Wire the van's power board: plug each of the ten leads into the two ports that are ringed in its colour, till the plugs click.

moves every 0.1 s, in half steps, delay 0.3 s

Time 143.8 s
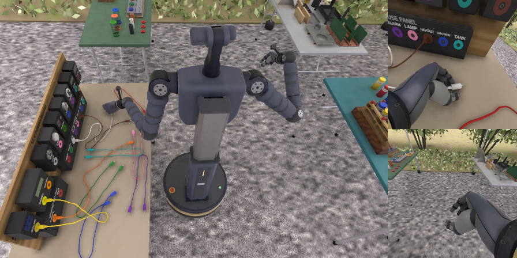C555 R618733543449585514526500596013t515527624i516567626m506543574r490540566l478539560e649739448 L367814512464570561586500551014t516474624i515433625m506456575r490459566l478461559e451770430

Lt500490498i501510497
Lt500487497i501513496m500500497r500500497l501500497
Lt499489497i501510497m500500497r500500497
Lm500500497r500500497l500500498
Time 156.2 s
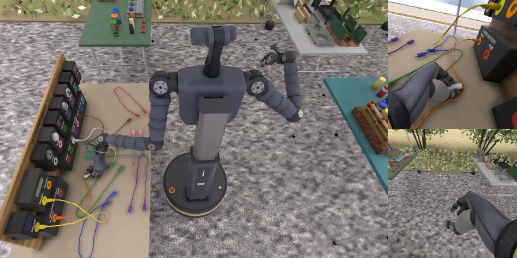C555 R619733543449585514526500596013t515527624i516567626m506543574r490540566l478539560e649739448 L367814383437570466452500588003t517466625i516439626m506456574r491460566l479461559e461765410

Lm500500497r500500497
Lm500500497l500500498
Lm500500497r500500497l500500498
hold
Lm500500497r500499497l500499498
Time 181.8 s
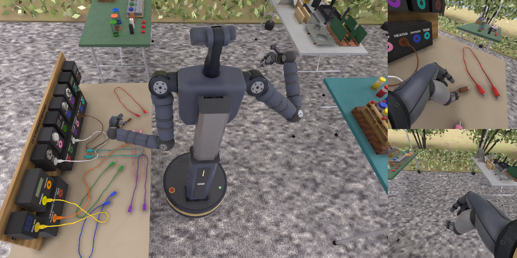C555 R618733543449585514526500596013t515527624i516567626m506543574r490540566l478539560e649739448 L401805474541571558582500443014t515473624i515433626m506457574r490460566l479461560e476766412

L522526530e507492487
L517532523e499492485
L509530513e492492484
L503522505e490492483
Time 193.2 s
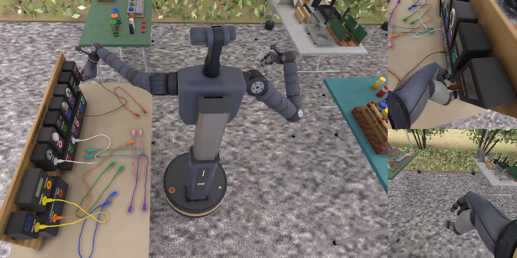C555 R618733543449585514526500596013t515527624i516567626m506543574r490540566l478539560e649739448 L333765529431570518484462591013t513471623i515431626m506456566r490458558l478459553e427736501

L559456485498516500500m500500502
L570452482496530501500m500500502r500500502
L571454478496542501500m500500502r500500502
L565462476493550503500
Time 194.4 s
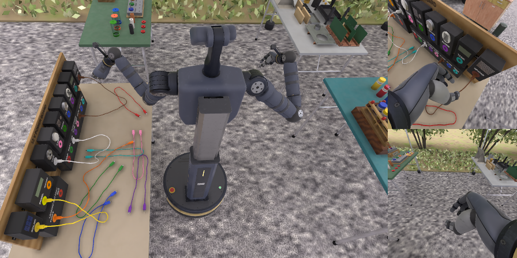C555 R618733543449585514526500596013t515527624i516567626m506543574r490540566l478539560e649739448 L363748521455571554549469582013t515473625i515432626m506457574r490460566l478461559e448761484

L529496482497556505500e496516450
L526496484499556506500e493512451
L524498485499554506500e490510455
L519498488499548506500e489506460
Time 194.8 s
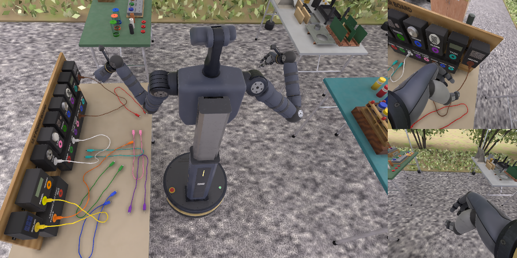C555 R618733543449585514526500596013t515527624i516567626m506543574r490540566l478539560e649739448 L372746517476572566578474556013t515473625i515432626m506457574r490460566l478461559e449767473

L517498490501542504500e487504468
L512500493501532502500
L507500496500522502500
L505500497500512502500
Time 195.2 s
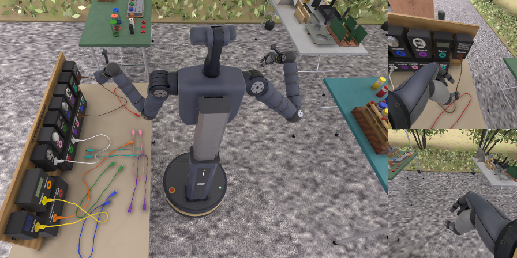C555 R618733543449585514526500596013t515527624i516567626m506543574r490540566l478539560e649739448 L377746514497572569594478526013t515473625i515432626m506457574r490460566l478461559e447769463

L505500497
hold
hold
hold
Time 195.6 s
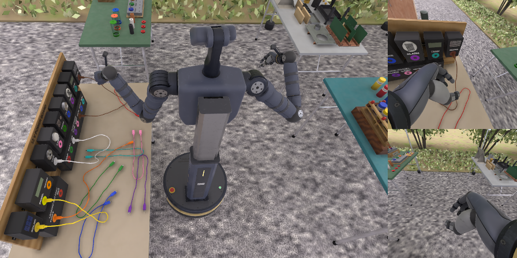C555 R618733543449585514526500596013t515527624i516567626m506543574r490540566l478539560e649739448 L380746513510572568598481505013t515473625i515432626m506457574r490460566l478461559e445769459

B500500503
B500500513
B500500528
R498500501 B500500542
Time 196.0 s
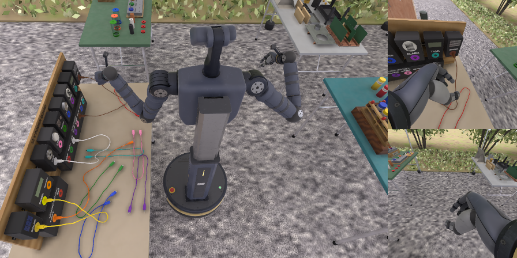C555 R618733543449585514526500596013t515527624i516567626m506543574r490540566l478539560e649739448 L381746513511572568598481505013t515473625i515432626m506457574r490460566l478461559e445769459

L497502497 B500500554
R496498501 B500500564
B500500571
B500500574
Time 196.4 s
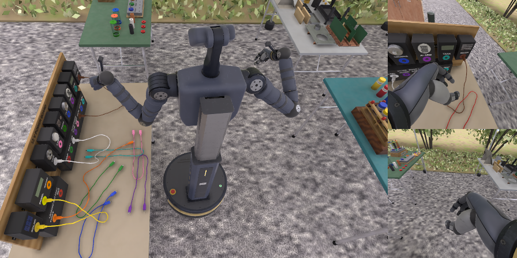C555 R610733550448585510519500598013t515527624i516567626m506543574r490540566l478539560e648739457 L376746502506572569597481512013t515473625i515432626m506457574r490460566l478461559e444769453

R500500500 B500500575
L500500498 B500500574
B500500569
B500500561
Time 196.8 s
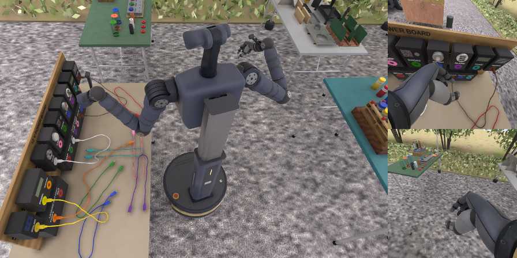C555 R581733565447585498497500600013t515527624i516567626m506543574r490540566l478539560e641739481 L364746465490572568592481534013t515473625i515432626m506457574r490460566l478461559e442769436

B500500550
L500498502 B499500538
B499500524
R504500499 L501498502 B500500510
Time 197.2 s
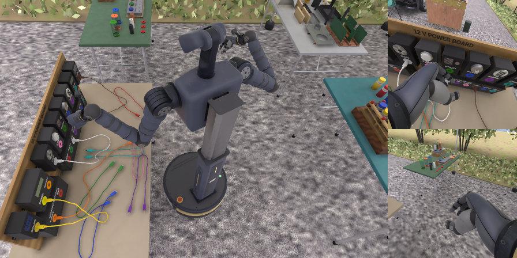C555 R554733573449585488477500597013t515527624i516567626m506543574r490540566l478539560e629739503 L361746432477572565584481551013t515473625i515432626m506457574r490460566l478461559e443769418

L501500504
L501500504
hold
hold
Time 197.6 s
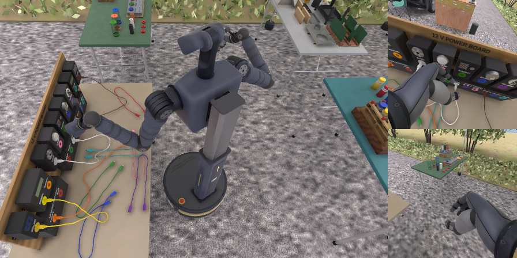C555 R546733575449585485471500596013t515527624i516567626m506543574r490540566l478539560e623739511 L361746422473572564580481556013t515473625i515432626m506457574r490460566l478461559e445769411

hold
L502504500500504500500
L506508501500508502500
L512514501500522502500
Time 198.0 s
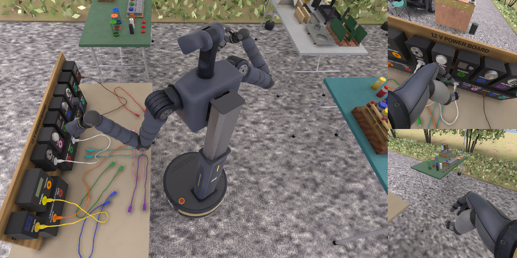C555 R546733575449585485471500596013t515527624i516567626m506543574r490540566l478539560e623739511 L361746423473572564581481556013t515473625i515432626m506457574r490460566l478461559e445769412

L518522500499536504500
L525530500499546506500
L529536501501550506500
L532538504501552506500
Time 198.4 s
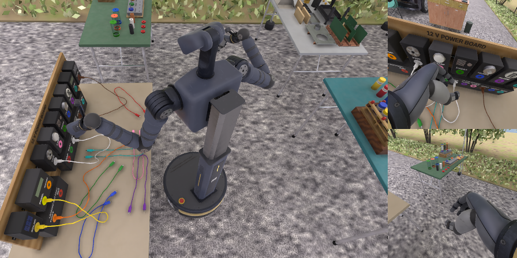C555 R547733575449585485471500596013t515527624i516567626m506543574r490540566l478539560e623739511 L363747423477572565585482550013t515473625i515432626m506457574r490460566l478461559e446770411

L534542506501552506500e530500452
L534544506501550506500e533496440
L536546504503550505500e527496449
L538548505503550505500e518496467
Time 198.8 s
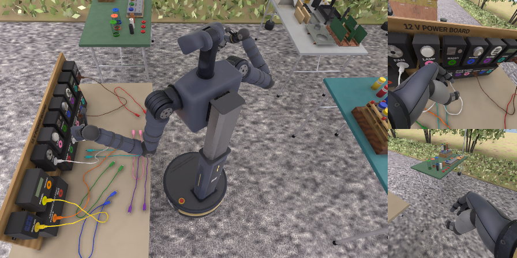C555 R546733575449585485471500596013t515527624i516567626m506543574r490540566l478539560e623739511 L370756424501572569598487512013t515473625i515432626m506457574r490460566l478461559e452771404

L537550509503550505500
L538550511503550505500
L541552510503550505500
L541556510503550505500
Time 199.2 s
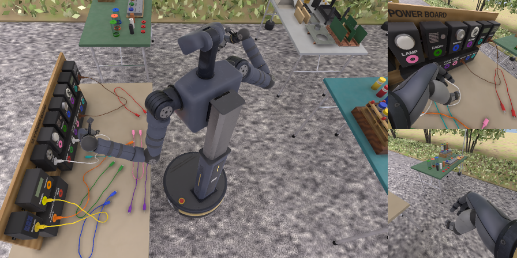C555 R547733574449585485471500596013t515527624i516567626m506543574r490540566l478539560e623739511 L379766425524572565596491475013t515473625i515432626m506457574r490460566l478461559e458771394

L540558512505550503500e503488462
L542562512505548503500e502486464
L544564513503546503500e499490477
L546566515503544503500e495490476
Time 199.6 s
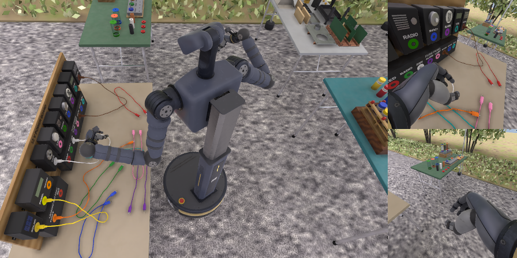C555 R547733575449585485471500596013t515527624i516567626m506543574r490540566l478539560e623739511 L388777428544571555581495442013t515473625i515432626m506457574r490460566l478461559e460770390

L545570517503542503500e493490476
L541568516504532501500
L538562515502518500500
L528550513502508500500
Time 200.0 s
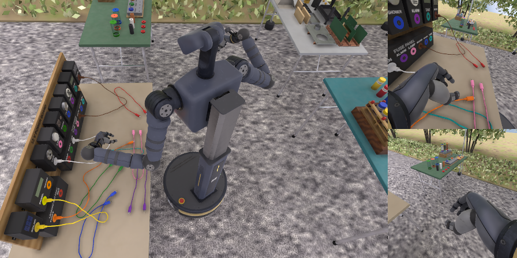C555 R546733575449585485471500596013t515527624i516567626m506543574r490540566l478539560e623739511 L398791430559571539557498418013t515473625i515432626m506457574r490460566l478461559e460767383

L520536509
L511520505
L506510501
L500504500
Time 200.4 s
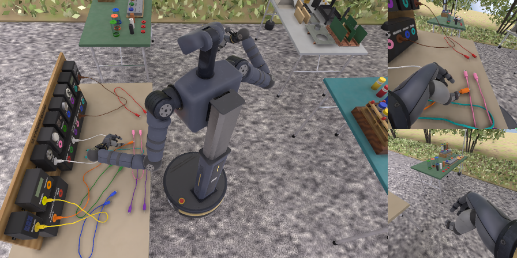C555 R546733575449585485471500596013t515527624i516567626m506543574r490540566l478539560e623739511 L406803433563570533546500411013t515473625i515432626m506457574r490460566l478461559e461767383

hold
hold
hold
L511504505
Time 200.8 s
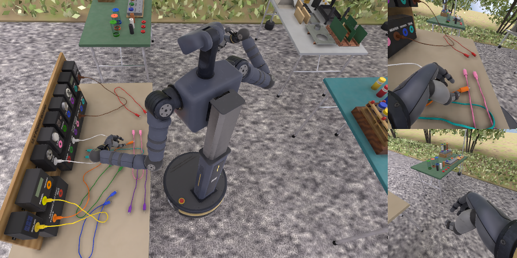C555 R546733575449585485471500596013t515527624i516567626m506543574r490540566l478539560e623739511 L407806433563570533546500411013t515473625i515432626m506457574r490460566l478461559e463768383

L524510512500498500500
L533520516500496500500
L536526515e534500496
L526530510500498500500e520496484
L515530508e509496490
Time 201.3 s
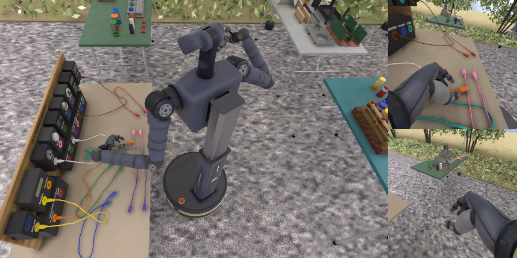C555 R546733575449585485471500596013t515527624i516567626m506543574r490540566l478539560e623739511 L409807434563570533547500411013t515473625i515432626m506457574r490460566l478461559e465768384

L505524503
L502516500
L500508500
Li500501499
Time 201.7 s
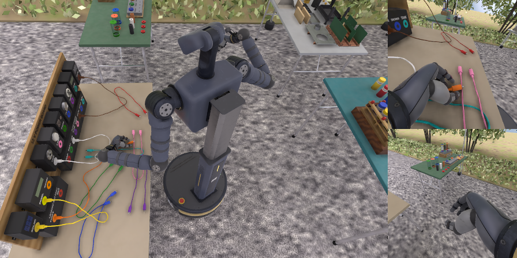C555 R547733575449585485471500596013t515527624i516567626m506543574r490540566l478539560e623739511 L414812437562570534548500412013t515473625i515432626m506457574r490460566l478461559e470768382

Lt498494500i500507500
Li500506500
hold
Lt498493499i500508499
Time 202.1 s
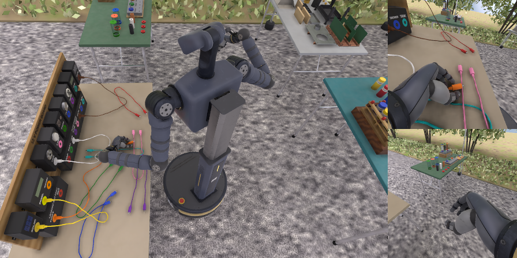C555 R547733575449585485471500596013t515527624i516567626m506543574r490540566l478539560e623739511 L414814437562570534548501412013t516473625i515433626m506457574r490460566l478461559e469768383

Li500508499
Lt498494499
Lt499495498i501506498
Lt500488496i502512496m500500498r500500498l501499499
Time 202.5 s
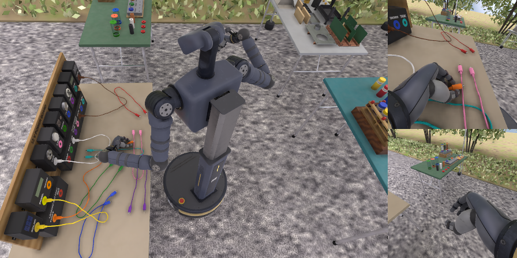C555 R547733575449585485471500596013t515527624i516567626m506543574r490540566l478539560e623739511 L414814437562570535548501412005t517468625i516438626m506457574r490460566l478461559e469768383

Lt500482493i503518492m500500497r500500497l501499497
Lt500481493i503519492m500500497
Lt500481493m500500497r500500497
Lm500500497r500500497l500500498
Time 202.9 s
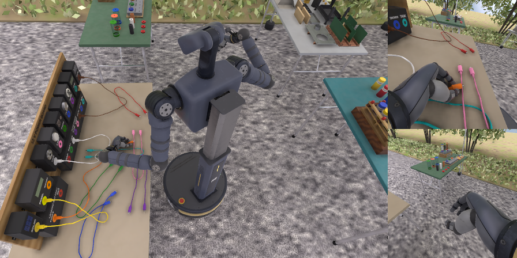C555 R547733575449585485471500596013t515527624i516567626m506543574r490540566l478539560e623739511 L414814437562570535548501412003t517466625i516440626m506457574r490460565l479461559e469768383

Lm500500497l500500498
Lm500500497r500500497l500500498
Lm500500497l500499498
L500504498m500500497r500499497l500499498
L500500498
L500492498m500500497l500499498
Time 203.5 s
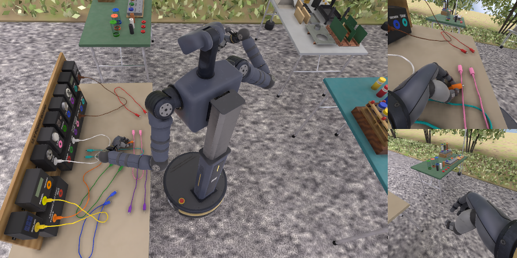C555 R547733575449585485471500596013t515527624i516567626m506543574r490540566l478539560e623739511 L414814437562570535548501412001t517465624i516441625m507457568r490460561l479460555e469768383

L500484498m500499498r499499499
L499462496500498500500t501487496i502513496m500499498r499499499
L495434488500494500500t501492498i501508498m500499499
L493414478498482500500r500499499
L491408469498468500500i501509497e538476453
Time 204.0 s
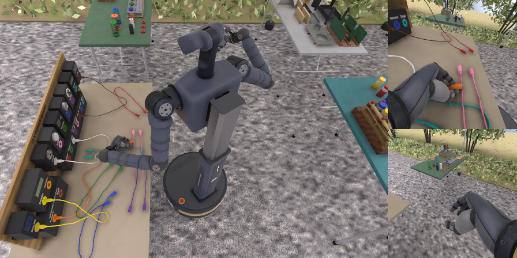C555 R546733575449585485471500596013t515527624i516567626m506543574r490540566l478539560e623739511 L415813437562570534548500412002t516465624i516441625m507456564r490459557l478459551e470768382

L489412460497458497500t501489497i502511497r500499499e546464435
L486416454497452497500t501487496i502513496e547450423
L487422452499450498500t502485495i503514495e553448434
L485428451499448496500t502483494i503516494e556462462
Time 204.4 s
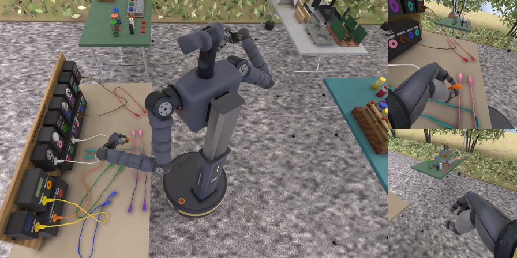C555 R546733575449585485471500596013t515527624i516567626m506543574r490540566l478539560e623739511 L413799434559571539556499417003t516466625i516440626m507455563r490458556l478458551e475765376

L481436448499448496500t502482493i503518493
L482442446499448498500t502481493i502518493
L481446442499448498500
L477452439499448496500
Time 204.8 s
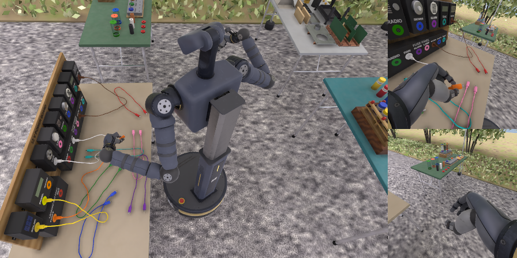C555 R546733574449585485471500596013t515527624i516567626m506543574r490540566l478539560e623739511 L409779424540571557584496446002t516466624i517441626m507455563r490457556l478458551e486755363

L474460438499448496500
L472468436499448496500t502484494i502516494
L469474433501446496500t502486495i502514495
L465478432501448496500t502488496i502512496
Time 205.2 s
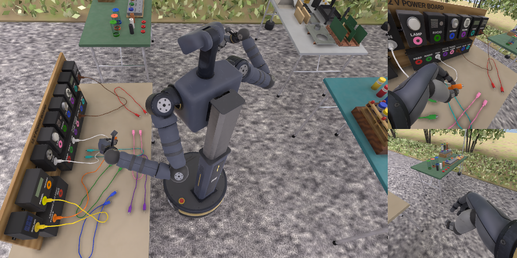C555 R547733575449585485471500596013t515527624i516567626m506543574r490540566l478539560e623739511 L404767412518571568598494481002t516465624i516441626m507455563r490457556l478458551e496752363

L463482432501448496500t502489497i502510497
L463486430499448496500t502487496i502512496
L463490432501448496500t502485495i502514495e488520518
L462490435500448498500t502487496i502512496
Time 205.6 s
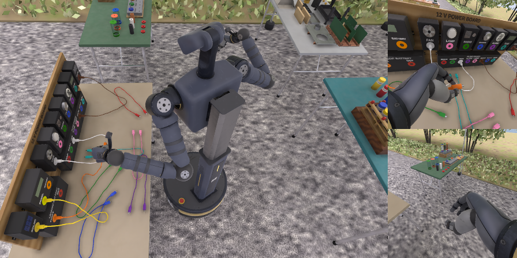C555 R547733575449585485471500596013t515527624i516567626m506543574r490540566l478539560e623739511 L397761398493571570598491520003t516466624i516441626m507455563r490457556l478458551e501751364

L463492440501446496500t502485495i502514495
L464494442501446496500t502483494i503516494
L467496447501446496500t502482494i503518493
L470498452501444496500t502481493
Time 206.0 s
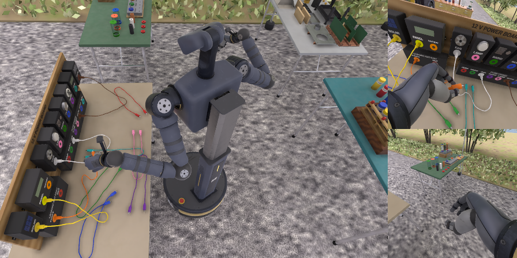C555 R547733575449585485471500596013t515527624i516567626m506543574r490540566l478539560e623739511 L388759383469571563583488555003t517466624i516441626m507455563r490457556l478458551e498755367

L473498457502444499500
L474500461502444499500
L471504464503444497500
L468510464503444497500
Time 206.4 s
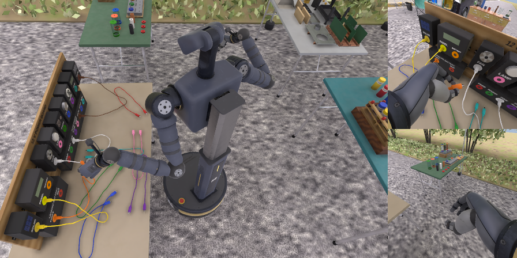C555 R546733575449585485471500596013t515527624i516567626m506543574r490540566l478539560e623739511 L381758370448571547554485583002t517465624i516441626m507455563r490457556l478458551e490760372

L460518462502446499500
L452524460502446499500t502484495i503516494
L445528462502454499500t502482494i503517493
L440528467500468498500t502481493i503518492
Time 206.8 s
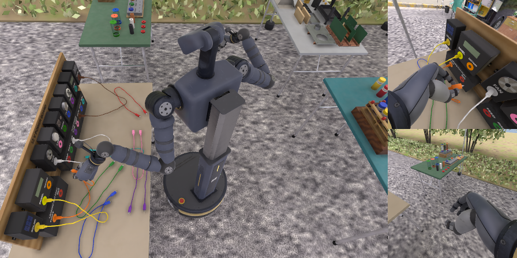C555 R547733575449585485471500596013t515527624i516567626m506543574r490540566l478539560e623739511 L374758361434571524517482597002t517465624i516441626m507455563r490457556l478458551e477766379

L444522474500482500500
L453514483500492500500i502518493
L467508490
L482502496t502487496i502513496
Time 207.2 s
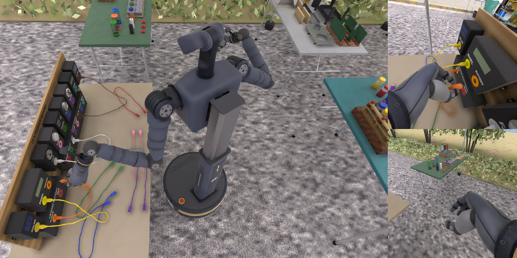C555 R546733575449585485471500596013t515527624i516567626m506543574r490540566l478539560e623739511 L363764352430571504485480597002t517465624i516441625m507455563r490457556l478458551e461768385

Lt501492498i501508498
hold
L500500500i501509497
hold
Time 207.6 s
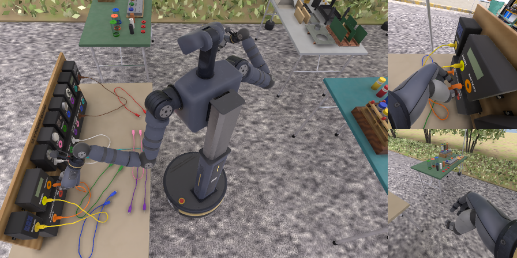C555 R546733575449585485471500596013t515527624i516567626m506543574r490540566l478539560e623739511 L355766349430571501481480596002t517465624i516441625m507455563r490457556l478458551e454767386

hold
hold
L496498499500510502500
L492498498499520504500
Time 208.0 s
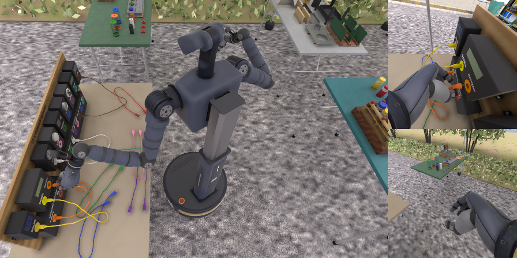C555 R546733575449585485471500596013t515527624i516567626m506543574r490540566l478539560e623739511 L355766349430571501481480596003t517466625i516441626m507455563r490457556l478458551e454767386

L490500498500516502500
L488500499
L486500499500498500500
L487500501
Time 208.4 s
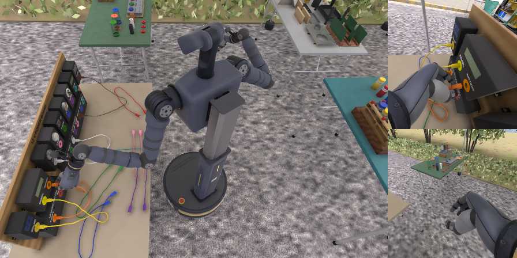C555 R546733575449585485471500596013t515527624i516567626m506543574r490540566l478539560e623739511 L354766349429570506488480597003t517466625i516441626m507455563r490457556l478458551e455767384

hold
L496500501500498500500t503489497i502511497
Lt503487496i502513496
Lt503485495i503514495
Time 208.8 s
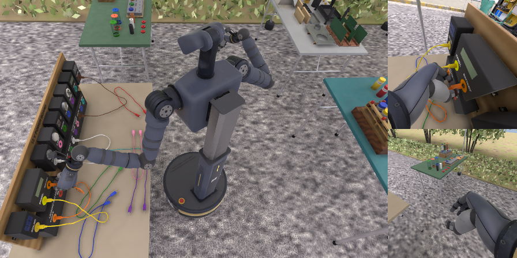C555 R546733575449585485471500596013t515527624i516567626m506543574r490540566l478539560e623739511 L352766349429571507490481598003t516466625i516441626m507455563r490457556l478458551e453766384

Lt503484494i503516494
Lt503483494i503517494
Lt503477491i503523490
L494502501i504524490
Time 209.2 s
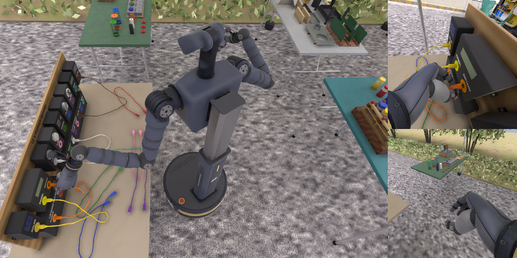C555 R547733575449585485471500596013t515527624i516567626m506543574r490540566l478539560e623739511 L352766349430571506489481597003t516466625i516441626m507455563r490457556l478458551e453766384

L491502502500498500500t504477491i502525489
L486500505500494498500
L487500503500490498500
L483500502500490498500t507477491i504524490
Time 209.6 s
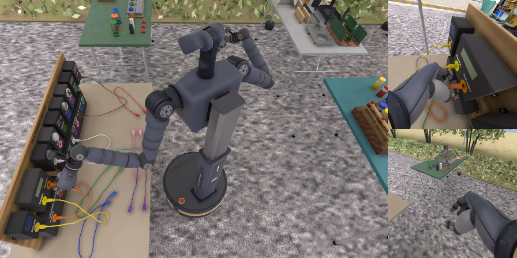C555 R547733575449585485471500596013t515527624i516567626m506543574r490540566l478539560e623739511 L352766349430571506489481597001t517464624i521441626m507455563r490457556l478458551e453766384

L479502503500490498500
L478502505
L474502506500498500500t509478491i503526489
L471502508
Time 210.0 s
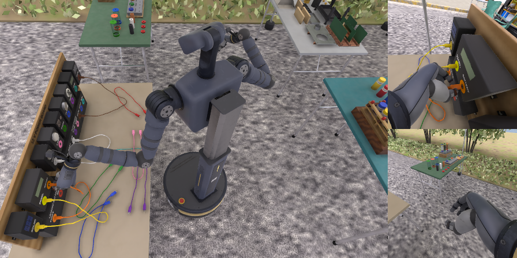C555 R547733575449585485471500596013t515527624i516567626m506543574r490540566l478539560e623739511 L351766349430572502483480597001t514464624i516441626m507455563r490457556l478458551e450766386

L471502510501500502500t505479491
Le491496496
hold
hold
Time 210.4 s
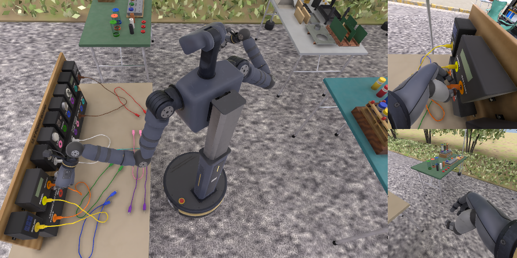C555 R547733575449585485471500596013t515527624i516567626m506543574r490540566l478539560e623739511 L350765349431573499479481596000t512462623i516440626m507455563r490457556l478458551e447765386

hold
L485504505t506484494i504522491
L491504502500502500500t502494498i501509497
L496502499500500500500t500501500i500499500
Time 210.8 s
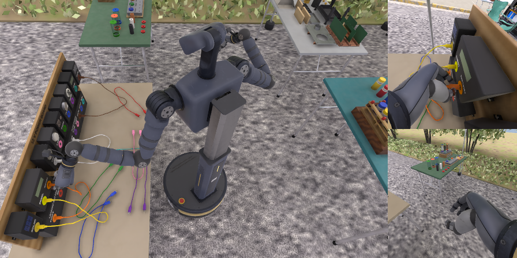C555 R547733574449585485471500596013t515527624i516567626m506543574r490540566l478539560e623739511 L350765349431572499478480595000t510461622i515438626m507455563r490457556l478458551e446765386

L500500498t500502500i500499500
L502502499t500503500i500498500
R498500500 L505502497500502502500t500504500i499497500
L515504499499506506500t503507501i500496499m500500502r500502503l500501501
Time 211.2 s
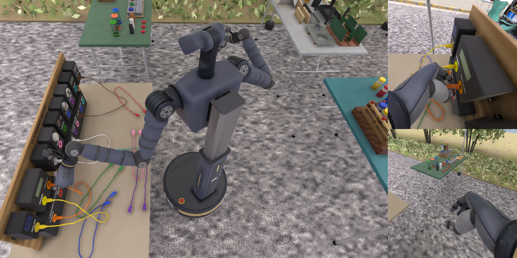C555 R547733575449585485471500596013t515527624i516567626m506543574r490540566l478539560e623739511 L350765349431573499478481596001t509462623i515437626m507455563r490457556l478458551e447765386

L525506500499510512500t504506501i500499499m500501507r500502506l501502505
L529506501498512516500t504505501m500501505r500502506l500501504
L529504501498512516500t503503501i500502500m500503505r500500503l500501503
L520504503500510510500m500502504r500500502l500500502
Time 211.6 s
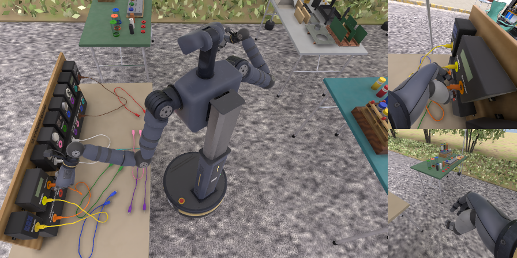C555 R546733575449585485471500596013t515527624i516567626m506543574r490540566l478539560e623739511 L351765349430571500480480596007t510466623i515433626m507455563r490458556l478459551e449766386

L510502502499506506500r500500502
R500500500 L501502502l501500502
Lm499499502r500500502
Lr500500502l500500502
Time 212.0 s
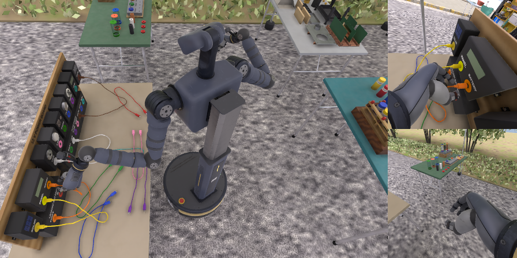C555 R546733575449585485471500596013t515527624i516567626m506543574r490540566l478539560e623739511 L356766349423564505490480597011t514472624i515434626m507458570r490459562l478460556e461769387

Lr500500502l500500502
Lt500497500i500503500m500499502
L497502497t501495499i501506498m500499501
L493504494t501497500i501505500m500499501
L493502494t500496500i500505500
